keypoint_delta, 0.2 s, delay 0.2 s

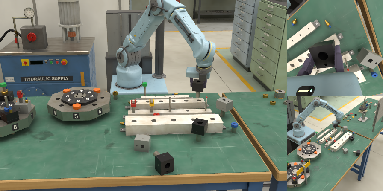R 274 542 1358, 11 94 32, 96 -2 -28, 48. Base. Camera 655, 0 40 92, 100 0 0

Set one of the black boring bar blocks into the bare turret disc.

R388488477516499499490501498 B500500500
